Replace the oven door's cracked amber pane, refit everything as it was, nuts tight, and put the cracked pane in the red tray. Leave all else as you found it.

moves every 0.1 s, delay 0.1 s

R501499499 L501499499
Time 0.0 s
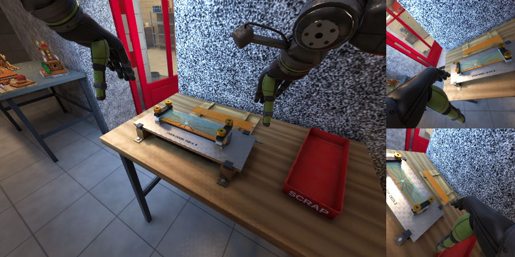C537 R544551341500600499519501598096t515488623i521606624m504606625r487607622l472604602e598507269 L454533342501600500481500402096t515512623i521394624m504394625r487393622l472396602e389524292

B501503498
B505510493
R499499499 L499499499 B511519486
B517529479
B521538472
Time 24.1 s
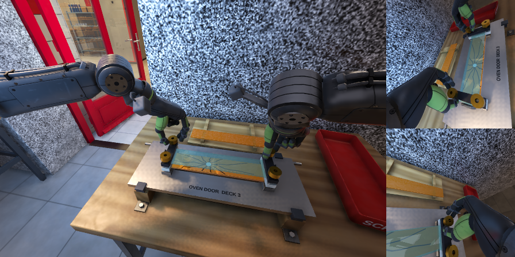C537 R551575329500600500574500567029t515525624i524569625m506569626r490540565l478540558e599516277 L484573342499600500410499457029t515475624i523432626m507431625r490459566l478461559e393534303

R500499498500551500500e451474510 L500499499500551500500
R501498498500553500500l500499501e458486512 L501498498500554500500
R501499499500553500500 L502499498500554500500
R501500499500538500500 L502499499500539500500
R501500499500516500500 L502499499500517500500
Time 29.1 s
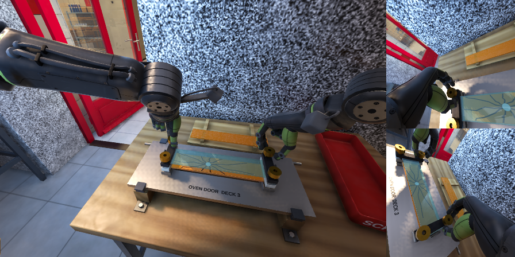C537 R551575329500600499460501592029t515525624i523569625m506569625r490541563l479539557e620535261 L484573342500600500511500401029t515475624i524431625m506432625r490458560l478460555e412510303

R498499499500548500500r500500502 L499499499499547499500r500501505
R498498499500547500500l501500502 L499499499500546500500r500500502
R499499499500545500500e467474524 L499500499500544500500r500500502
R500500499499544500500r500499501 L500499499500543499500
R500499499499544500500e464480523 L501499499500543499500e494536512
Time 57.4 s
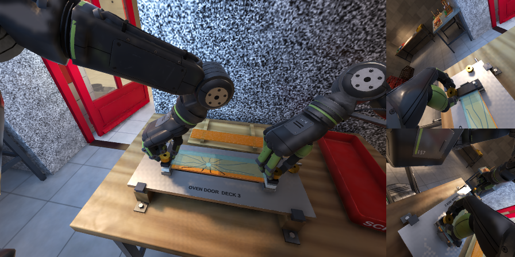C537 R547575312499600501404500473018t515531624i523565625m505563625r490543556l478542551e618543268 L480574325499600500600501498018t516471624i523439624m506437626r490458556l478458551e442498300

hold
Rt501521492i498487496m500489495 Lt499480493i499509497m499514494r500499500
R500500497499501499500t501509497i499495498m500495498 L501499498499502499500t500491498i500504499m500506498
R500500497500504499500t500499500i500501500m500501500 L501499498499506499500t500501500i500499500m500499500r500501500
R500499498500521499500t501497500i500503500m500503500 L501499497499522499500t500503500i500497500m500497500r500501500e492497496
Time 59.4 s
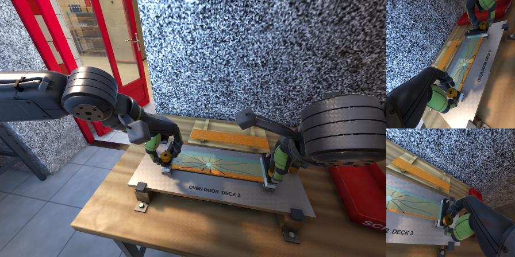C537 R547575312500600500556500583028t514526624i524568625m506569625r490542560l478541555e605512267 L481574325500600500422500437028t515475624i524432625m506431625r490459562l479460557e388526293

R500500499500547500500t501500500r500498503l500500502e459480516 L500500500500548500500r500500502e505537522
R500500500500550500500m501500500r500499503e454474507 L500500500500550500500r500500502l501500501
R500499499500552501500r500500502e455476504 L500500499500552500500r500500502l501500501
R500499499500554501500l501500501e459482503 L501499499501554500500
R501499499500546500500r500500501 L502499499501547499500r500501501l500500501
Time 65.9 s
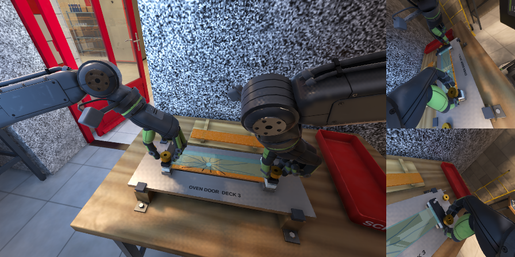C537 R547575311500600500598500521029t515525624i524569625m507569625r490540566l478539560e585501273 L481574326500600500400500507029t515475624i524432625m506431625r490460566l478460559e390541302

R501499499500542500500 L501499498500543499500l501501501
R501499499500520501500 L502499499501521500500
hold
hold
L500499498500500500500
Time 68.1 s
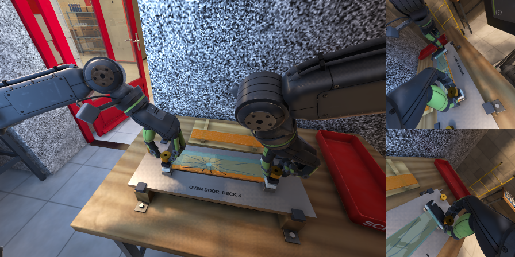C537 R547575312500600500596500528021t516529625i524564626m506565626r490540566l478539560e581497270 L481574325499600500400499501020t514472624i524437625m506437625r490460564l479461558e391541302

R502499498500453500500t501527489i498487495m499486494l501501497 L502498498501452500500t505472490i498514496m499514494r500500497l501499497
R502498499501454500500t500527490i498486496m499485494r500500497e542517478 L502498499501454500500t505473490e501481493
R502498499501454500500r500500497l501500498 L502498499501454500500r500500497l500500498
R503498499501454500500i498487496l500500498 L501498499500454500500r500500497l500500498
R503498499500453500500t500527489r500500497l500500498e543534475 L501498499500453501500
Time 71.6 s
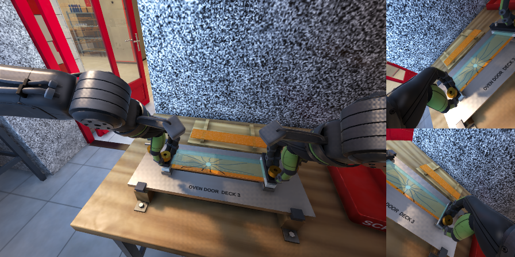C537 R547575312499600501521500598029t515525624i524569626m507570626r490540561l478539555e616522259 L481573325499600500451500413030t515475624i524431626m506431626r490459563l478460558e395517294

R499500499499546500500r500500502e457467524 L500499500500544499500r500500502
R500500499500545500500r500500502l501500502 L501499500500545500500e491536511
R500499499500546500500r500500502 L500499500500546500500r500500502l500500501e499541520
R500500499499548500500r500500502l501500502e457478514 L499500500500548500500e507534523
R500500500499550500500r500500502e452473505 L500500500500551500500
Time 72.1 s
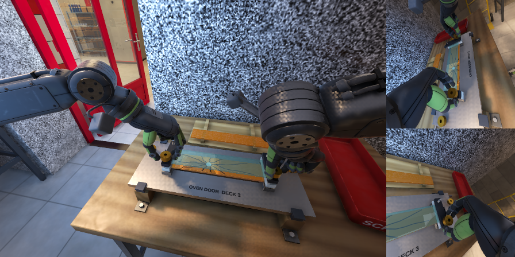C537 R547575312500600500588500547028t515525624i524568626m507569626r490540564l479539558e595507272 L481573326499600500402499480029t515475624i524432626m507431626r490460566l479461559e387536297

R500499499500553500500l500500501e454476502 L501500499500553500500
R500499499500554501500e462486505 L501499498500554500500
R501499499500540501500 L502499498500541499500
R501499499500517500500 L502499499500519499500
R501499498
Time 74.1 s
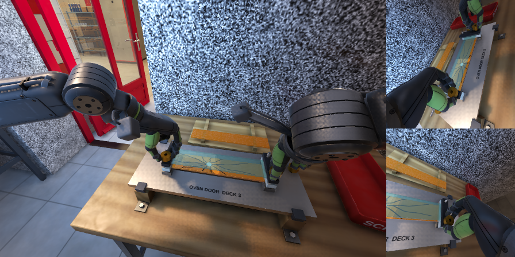C537 R547575312500600499551501586018t516530624i525562626m505563625r490540562l479539555e599503261 L481573326499600499425499434018t512471624i524438625m506439624r491460561l479460556e387534296

R502498500501453500500r500500497l500500498e541534476 L502498498500452501500e529467512
R502498500501452500500t501524492i497488496m500490496l500500498 L502498498501451501500t509473490r500500497l500499498
R503498499501453500500t501527490i498487495m501489495r500501497l500500498 L502498499501452501500
R503498500500456500500t501528489i498486495m501488495l500501498 L503498499500455501500i497514495r500499498l500499498e546466510
R502498500500457500500t500527489 L503498499500457501500e547466505
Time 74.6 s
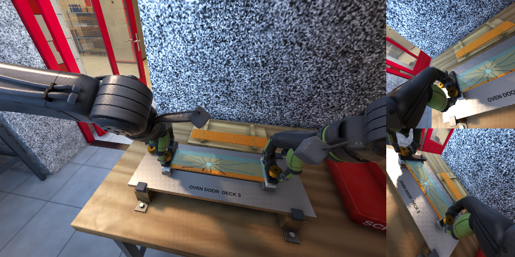C537 R547575312500600500465501594018t517530624i524563626m506563625r490541558l479540552e620522250 L480574326501600499505499400018t512471624i524438625m506438624r490460558l479459553e402519302

R501498500500457500500i497485495r499501499e511532507 L502498499500456501500
R501499500500456501500e507538518 L502498500500455501500t509473490i498515495r500499499l500499499
R501499500499452501500r499501499l500501500e501536526 L502498500500452502500e548476498
R501499500499448500500 L502498500500448501500e550471488
R500499500499445500500t499525490i496484494m499487494r500502499 L502498500500445501500r499499499e547477489
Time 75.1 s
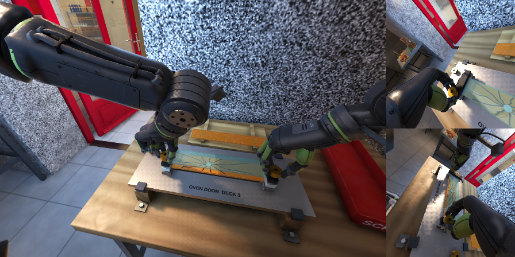C537 R547575312501600500403501526018t517531624i525564626m507564626r490542556l478542551e624541258 L480574326501600500585499447018t513470624i524437625m506438624r490458556l478458551e431501302

R500500499499445500500 L502498501500445501500e540487492
R500500499499462500500 L502498501500463501500
R500499499499485500500 L501498501500485500500
hold
hold
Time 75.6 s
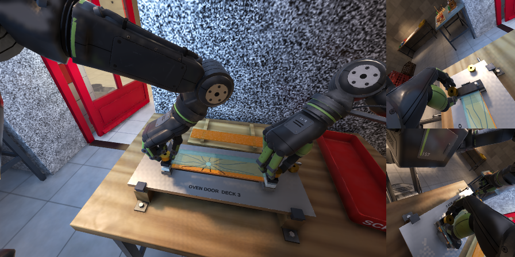C537 R547575312500600501404500472018t516531624i524564626m505564625r490543556l478542551e618543269 L480573325501600500600499499018t514470624i524437626m506438625r489458556l478458551e441498300

R500499500499501499500t499515495i498490497m500491497 L501498501500502500500t505483495i498510497m499507498
R500499500499507499500t500503500i500498500m500498500 L501498501500508500500t501497500i500502500m500501500
R500499500498526500500t500498500i500502500m500501500 L501499501499526500500t500502500i500498500m500498500
R500499500498545500500t500496500i500504500m500504500 L501499501499545500500t500504500i500497500m501496500e479496494
R500499499499552500500t500496499i499504499m500504499 L501499501500552500500t500504499i500496499m500496499
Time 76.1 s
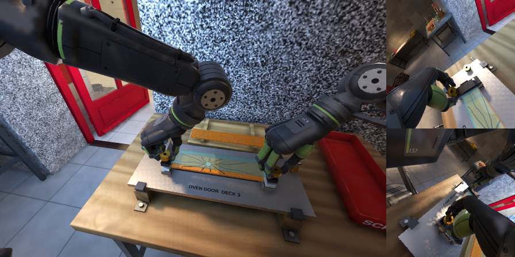C537 R547575312501600500400500508023t516530624i525568626m505567626r490543556l478542551e622542262 L480573326501600500593499463023t513473624i524434626m506435625r489458556l478458551e436497299

R499499499499551500500t500496500e511486469 L501499499500552500500t500503500
R498499499499548501500m500501500 L500499499499549500500i500498500
R498498499500546500500 L499498499500545499500
R498499499500545500500 L499499499500544499500e455517495
R498499499500545500500i500499500r500498504l501498502 L499500499500545500500m501500500
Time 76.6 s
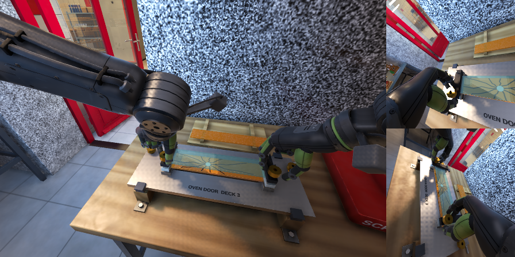C537 R547575312500600500445500584029t516526624i524570625m505569626r490543556l478542551e624534252 L481573326500600499527499404029t513476624i524431626m506432624r489458556l478458551e414503297

R499499499499546501500t499500500m501500500r500499503l501497503e485473512 L499499499500546500500r500500501l500500501
R498499500499548501500r500498507l500499504 L499499499500547499500t501500500m500500501r500500503l501502503
R498499500500550500500i500499500r500499504l500499503 L499500499500548499500m500499501r500501504l501503504e457538491
R498499500500549500500 L498500500500548500500r500502507l500501504
R499499499499546500500r500500502l500500502e460464525 L499499500500546500500t501499500r500500504l500500502
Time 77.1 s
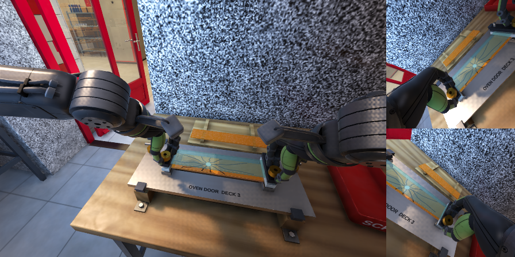C537 R547575312499600500523500597029t515525624i524569625m506569626r490541562l478539556e616522260 L481573326500600499449499414029t514476624i524431626m507432625r490458559l478460554e394517294

R500499499499545500500r500500502l500500502 L500499500500545500500r500500504l500500502e484532503
R500499499499546500500r500500502 L501499499500545499500e492537512
R500500499499546500500r500500502l501500502e460482521 L501500500500546499500r500500502l501500502e500539519
R500500500500548500500e457477513 L500500500500548500500e509532523
R500500500500550500500l501500502e453473506 L500500500500551500500r500501501l501500502
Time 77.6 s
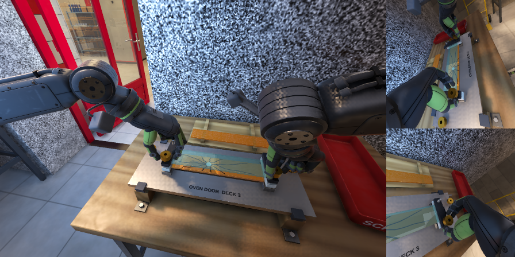C537 R548574312500600500589501545028t515525624i524569625m506569626r490541565l479539558e595507272 L481573326499600500402499483029t515475624i524431626m507432625r490459564l478460558e387536298

R500499499500552500500r500499501l500500501e454476503 L501499499500553500500
R501499499500554501500e463487505 L501499499500554500500r500501501
R501499499500538501500 L501499498500539500500l500501501
R501499499500515500500 L502499499501517500500
R501499497500503500500 L501499498
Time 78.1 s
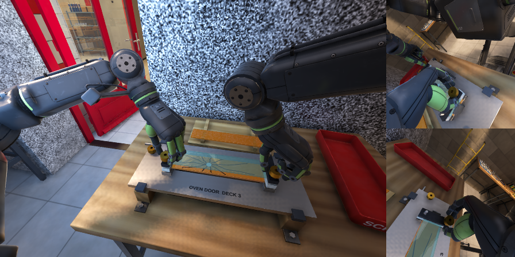C537 R547575312500600500593500464028t515525624i524569625m506569626r490540566l478539560e574498274 L481573325500600500422500562029t515475624i524431626m507432625r490460566l478461560e400543311

R500499497
L500499499500499500500
hold
R501500500500499500500t500504500i500495500m500494499 Lt500496500i500506500m500505500
R501500500500497500500 L501499499500498500500
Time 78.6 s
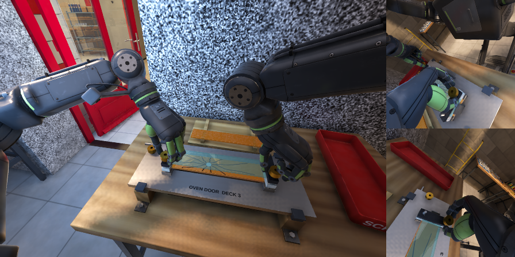C537 R547575312500600500593500464028t515526624i524568625m506569626r490540566l478539560e574498275 L481573326500600500422500562029t515475624i524431626m507432625r490460566l478461560e400543311

R500499499500489500500i500495500 L500499498500489500500t500496500m500505500
R500499498500470500500t500504499i500498499m500498499 L500499498500469500500t500496499i499502499m499500499
R501499499500453500500t501514496i499494498m500494498r500500497l500500498 L500499499500453500500t502488497i498505498m499503498r500499498l501499498
R501499499500447500500t502523492i498489496m500490496l501500497e527499482 L501498499501448500500t503480494i498509497m499507497r500500497
R501498499501448500500t502523492i498488496m500490496r500500497 L502498498500448500500t504477492i498512496m500509496l501499497e479484474
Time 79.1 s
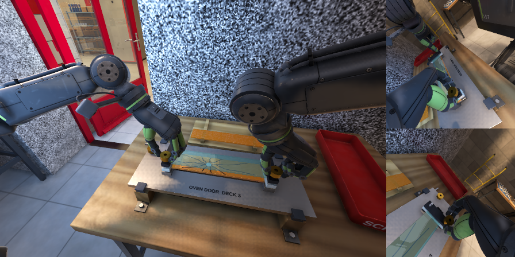C537 R547575312500600499597500525020t515530624i524565625m506564625r490540564l478539558e583497270 L481573326499600500400499505020t514471624i524436625m506437624r490459564l479460558e390542302

R501498499501451500500t502523492i498487496m500489495r500500497l501501497 L502498498500450499500r500500497
R501498500501454500500r500500497 L502498498500453500500t505476492i498514496m500509497r500500497l501500498
R501498500501455500500r500500497l501500498 L502498498500454500500t506476492i498513496l500500498
R501498500501454500500m499489496r500500497l500500498e543524477 L502498498500454500500r500500497l500500498e512476502
R502498500500453499500 L502498498500453501500m499509496l500500498
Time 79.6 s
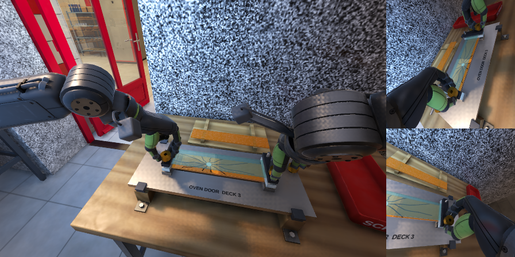C537 R547575312500600500548501588019t515530624i524564625m507563624r490540560l479540555e600504261 L480573326501600499428500431018t512471624i524437625m506438624r490460561l479460555e387535296

R502498500500452499500r500501497l500500498 L502499499500452501500
R502498500501452500500e536538477 L502499499500451501500t508476492r500499497l500499498e541464515
R502498500501454500500t502524491m500491496l500501498 L502498499500453501500
R502498500500456500500 L502498499500455502500e548463509
R501499500500457500500r499501499 L502498500500456502500t508476492r500499499l500499498
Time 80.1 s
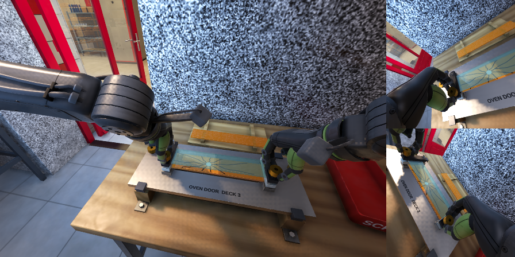C537 R547575312501600500462500593019t516530624i524564625m506562625r490541557l479540552e620522250 L480573326501600500508499400018t512470624i523437625m505438624r490459557l478459552e403518302

R501500500500457501500e511535508 L502498500500456502500
R501500500499455500500e507540520 L502499500500455501500e545480504
R501501500499451500500t501523492r500502499l500501500e499535528 L502498500500451501500t508478492r500499499e547474494
R500500500499447500500 L501497500500447501500e549472489
R500498499499445500500 L501496501500444501500e547476487
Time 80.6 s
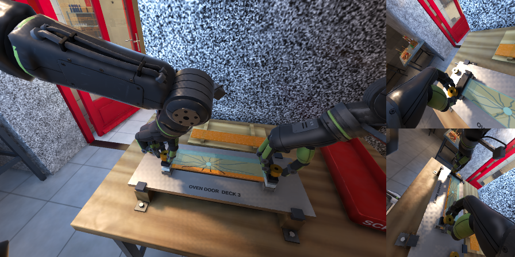C537 R547575312501600501402500521018t516531624i524565625m506563625r490543556l478542551e623541259 L480573326501600500587500451018t514470624i523436625m505438624r490458556l478458551e432501302

R499497499499448500500 L501495501500448501500e537487492
R499498499499467500500 L501495501500467501500e520496497
R499498499499487500500 Lt506477492i498515495r499499500
L500497500
hold
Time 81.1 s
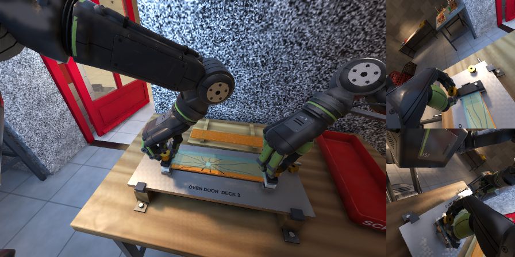C537 R547574312499600501404500471019t515531623i524565625m506564625r490543556l478542551e618543269 L480573326500600500600500499018t516470624i523436626m505439624r490457556l478458551e441498300

R499498499 L501497501
R499492499 L500491501t504477492
R500486499499502500500 L499486501500502500500
R502488498500509500500 L497488501500509500500
R505494497500518499500 L493495500500518500500t502484495i499512496m501504499
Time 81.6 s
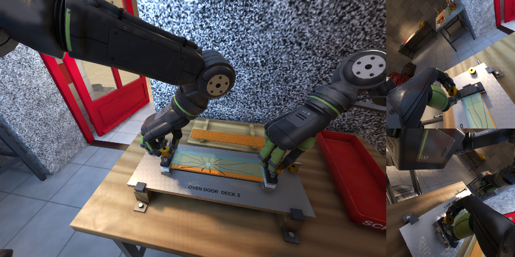C537 R547571312499600500403499474019t515531624i524565625m506564625r490543556l478542551e617541269 L480569326500600500600500496018t517470624i524436626m505439623r489457556l478458551e441497299

R509498496500530499500 L488498499500530500500i499511496
R513499496500541500500 L483499501500541500500t501482494i498512496m500505498
R515498496500547500500 L481499502499547499500t502480493i497513496m500507497
R515498496500549500500t501521492i498486495m500489495 L480499503499549500500t502477492i497515495m499508496e442513488
R514498497500549501500 L479499503500549500500e437521485
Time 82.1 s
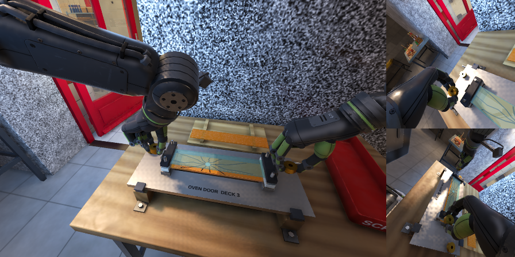C537 R555570311501600500414501550019t515531624i524565625m506564625r490543556l478542551e626541249 L471568328500600500568500426018t516470624i524435626m506439624r489457556l478458551e416500295

R515499497500550501500 L480501503500549500500e432533485
R515499497499550500500 L481508503500548499500m500508497e434544484
R515500497499549500500 L482518503500544500500e441551484
R514508497500546500500 L486531502501534500500e458548488
R513518498500541500500 L491538501500522500500
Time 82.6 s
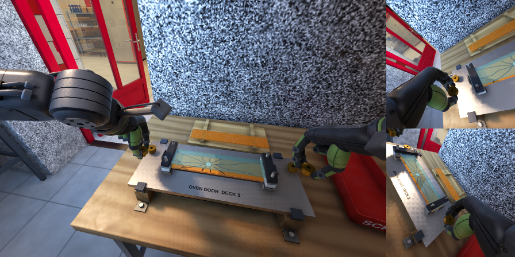C536 R563571309500600500479500598019t514530624i524564625m506563625r490543556l478542551e629539241 L463574330500600500496500400018t516470624i524435626m505439624r489457556l478458551e389518288

R510530499500530500500 L496531500500511500500
R507538499499518500500 L499520499500504500500
R504533499499508500500e500506505 L500509499t501480493i498514495m500506497
R501521499 L500502499t500485495i499512496m500504498
R500509499
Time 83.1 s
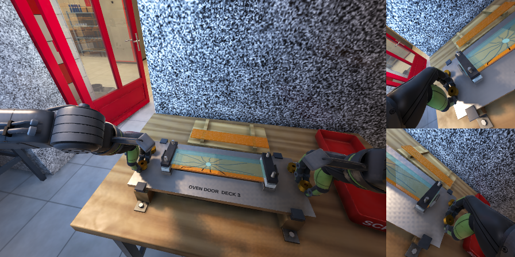C537 R567587309500600500519500598019t514530624i524564625m506563625r490543556l478542551e628540244 L461587330500600500481500402018t515470624i524436625m505439624r489457556l478458551e382530287

Li498511497
R499499500 Lt503484495i498510497m500505498
hold
R500499500t502517495i498490497m500492497 Lt502488497i499508498m500504499
Rt501506498i499497499m500497499 Lt500496499i499503499m500501499
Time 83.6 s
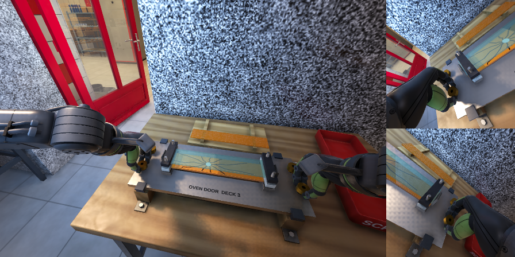C537 R567588309500600500518500598019t514530624i524564625m506563625r490543556l478542551e628541245 L461587330500600500481500402018t514470624i524436625m505438624r489457556l478458551e382530287

Rt500499500i500501500m500501500 L500500500t500501500i500499500m500499500
Rt500497500i500503500m500503500 Lt500503500i500497500m500497500
Rt500496500i500505500m500505500 Lt500505500i500495500m500495500
Rt500483500i500518500m500518500r500498504l501498502 Lt501517500i500482500m500482501r500502503l501501504
Rt500483500i500516500m500517500r500499503l500499503 Lt501517500m500482501r500501503l500501503
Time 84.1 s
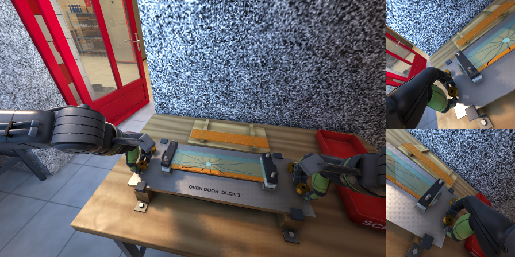C537 R567588309500600500518500598027t514526624i524569625m506568625r490543556l478542551e628541245 L461587330500600500481500402027t514475624i524432625m506434624r489457556l478458551e382530287

Rr500498507l501498506 Lt501512500m501486501r500502506l501502506
Rt501495500m500504500r500500504 Li499496500l500501503
Rr500499503l500500503
Rr500500502l500500502 Lr500500502l500500502
Rr500500502l500500502 Lr500500502
Rr500500502
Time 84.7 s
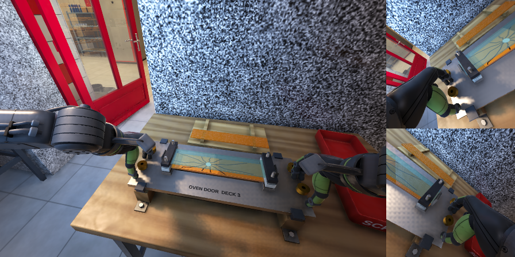C537 R567588309500600500518500598058t515510624i524583625m506583625r490541564l478539559e628541245 L461587330500600500481500402058t515490624i523417626m506417625r490459564l478460558e382530287

Rr500500502 L500498500r500500502l501500502
R500497500 L500496500
R500489499r500499501 L500489500
R499479500 L501480500r500501501
R496467502 L504467501
R490460505 L511461502
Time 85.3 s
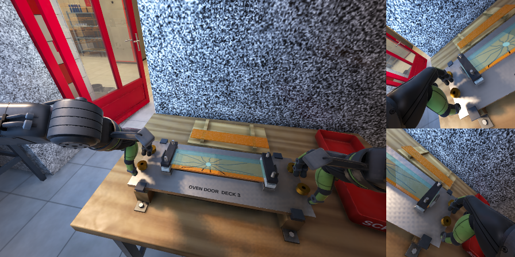C537 R567584309500600500518500598058t515510624i524583625m506583625r490540566l478539559e628539244 L461582330500600500481500402058t515490624i523417626m506417625r490459566l479461559e382529286

R478471512 L524471504
R468487520e478474536 L536486507
R466496523 L540496509
R469499520 L536499508
R479501512 L523500504
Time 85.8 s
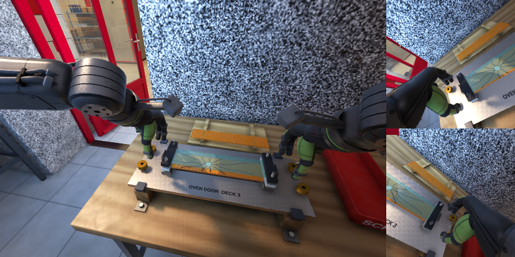C537 R555572317500600500518500598058t515510624i524583625m506583625r490540566l478539559e619527259 L476570333500600500481500402058t515490624i523417626m506417625r490460566l479461559e395515294

R490500504 L511500501
R497499500
R499499499
hold
hold
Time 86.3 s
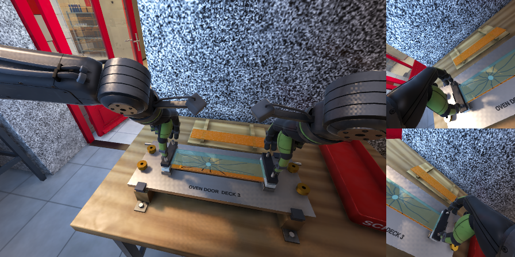C537 R549572320500600500519500598058t515510624i524583625m506583625r490540566l478539559e614525265 L482570334500600500481500402058t515490624i523417626m506417625r490460566l479461559e402513297

hold
hold
L499500499
R499499499
L499499499
hold
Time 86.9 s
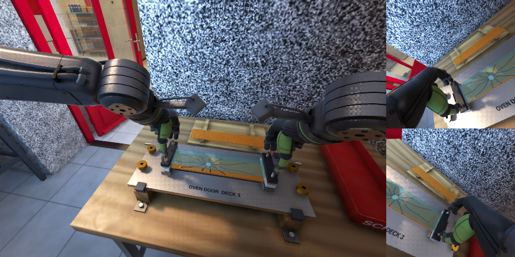C537 R549572320500600500519500598058t515510624i524583625m506583625r490540566l478539559e614525265 L482571334500600500481500402058t515490624i523417626m506417625r490460566l479461559e401513297

hold
R501500498t500495500i500505500m500505500 L499500499t500506501i500495500m500494500
R501502497t500483500i500517500m500517500 L498503499501499500500t500517500i500483500m500482500
R500507498t500478499i500522499m500522500 L499508499t500522499i500482500m500478500
R500512499 L499511499
R500513499 L500512499i500493498e501501502
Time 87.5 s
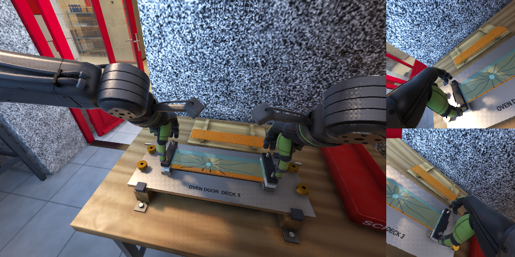C537 R549574320500600500519500598087t515496624i524599625m506598626r490540566l478539559e615526265 L481573334500600501482501402088t515504624i524401626m507402626r490460566l479461559e401514298

R500512499 L500512499
R500509499m500501500 L500508499m500499500
R500505499 L500505499
L500502499
hold
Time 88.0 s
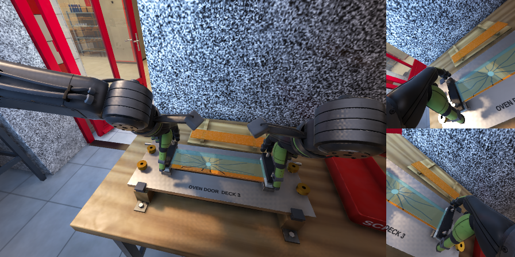C537 R549580320500600500518500598096t515488623i524606624m506606625r490540566l478539559e615529266 L481578334500600501482501402096t515513623i524395624m507394626r490460566l479461559e402515299

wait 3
Rt500510501i500490501m500489500 Lt500490502i500509502m500511500
Rt500512501m500488500 Lm500512500
Rt500508501i500492501m500488500 Li500508501m500511500
Rm500499500 Lt500499501i500499500m500499500
Rt500513502i499493501m500495500r500500498l501500499 Lt500489502i500502501m500502500r500500499l500500499
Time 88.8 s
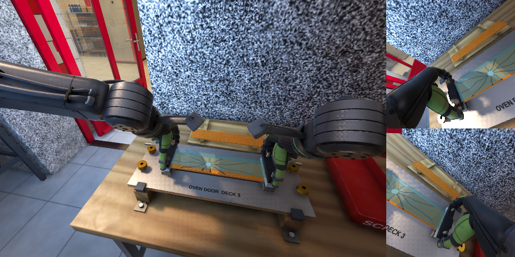C537 R549580320500600500519500598089t515494624i524598625m506598625r490540566l478539559e615529266 L481578334500600501482500402090t515507624i524402626m507402625r490460566l479461559e402515299

Rt500523502i499489502m500491500r500500497l501500497 Lt501479502i500507501m500507500r500500497l500500497
Rt500527502i499487502m500488500 Lt501473502i499513502m500512500l501500497
Rr500500497 Lt501476502m499513500r500500497
Rt501526501i499485501m500486500r500500497l500500498 Lt501477501i499513502m499514500r500500497l501499498
Rl500500498 Ll501500498
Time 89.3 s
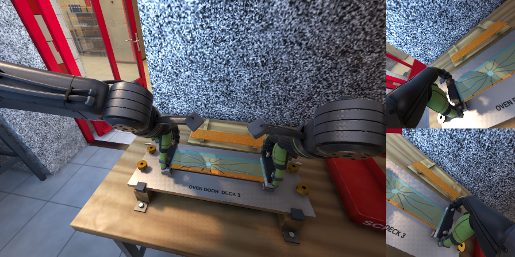C537 R549580320500600500518500598087t515496625i524598625m507598625r490540563l479539556e615529266 L482578334500600501482501402087t515503625i524401626m507401625r490460563l479461557e402515299

Rr500500497l500501498 Lm500513500r500500497l500500498
Lr500499497l500500498
R499497499m499487500r500501497l500501498 L499497499
R499494499 L499494499t500476502r500499497l500499498
R500489499 L500489499
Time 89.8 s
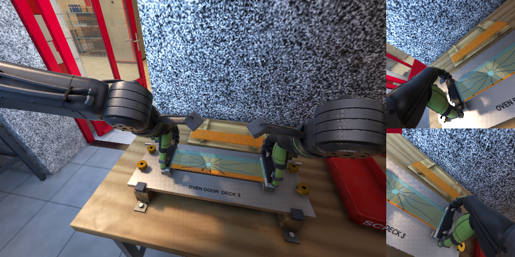C537 R549579320500600500518500598086t515496624i524597625m506598625r490540558l478541553e615529266 L481578334500600500482500402087t515504625i524402626m506402626r490460559l479460553e402515299

R500485498t502527501r500501499l500501498e498491496 L500485499
R500486498 L500486499r500499499l500499499
R500492499
Rt501526501r499501499 L500497499
Lr500499499l500500499
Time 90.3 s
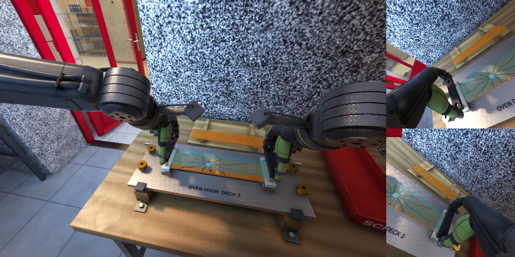C537 R549575320500600500518500598086t516496624i523597625m506598625r490542556l478542551e615526265 L481573334500600500482500402087t515504625i524402626m506402626r490458556l478458551e401513297

hold
R500496499 L500495499
R499489499 L500489499
R502487498 L497487500
R507492497 L492492500
R514497497500501500500 L486497501
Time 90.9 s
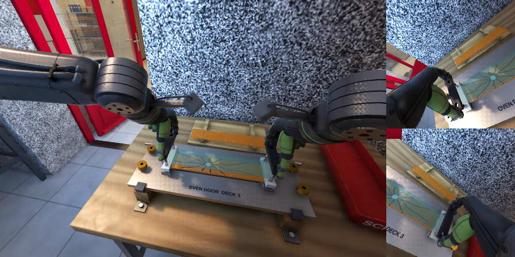C537 R550571320500600500519500598086t516496624i523597625m506598625r490542556l478542551e615525264 L481570334500600500482500402087t515504625i524402626m506402626r490458556l478458551e401513296

R523498496 L478499502500501500500
R524502495 L477502502e479512488
R514509496 L486509500
R505520498 L495520499
R502533500e504512502 L499533499
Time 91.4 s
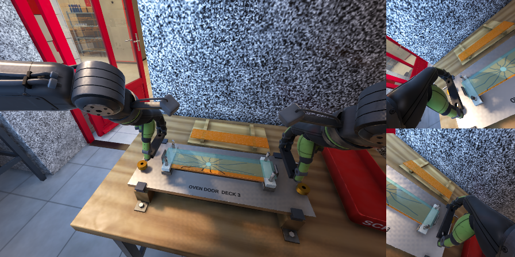C537 R559574318500600500519500598086t516496624i523597625m506598625r490542556l478542551e621530257 L472573336500600501481501402087t515504625i524402626m506402626r490458556l478458551e392518293

R501537501t499526501i500486502m500487500r500501499e503513503 L500536500t499476502r499499500
R500529500e502511504 L500529499
R499517498 L499517498
R499506498 L500506498
hold
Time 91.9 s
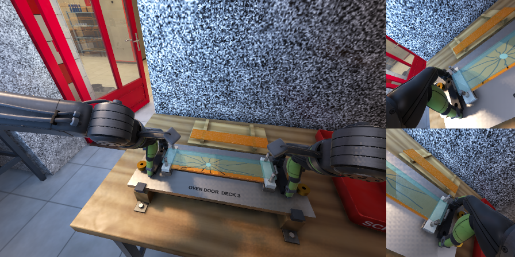C537 R559590318500600500519500598086t514496624i524597625m506598625r490543556l478542551e622536258 L471588336500600501481501402087t514504625i524402626m506402626r489457556l478458551e392524297

Lt501476502
Rt502526501
R500500499t501514501i499492501m500493500 Lt501487501i500506501m500507500
Rt500501500i500499500m500499500 L500501499t500499500i500501500m500501500
Rt500498500i500502500m500502500 Lt500502500i500498500m500498500
Rt500497500i500504500m500504500 L500500499t500503500i500496500m500496501
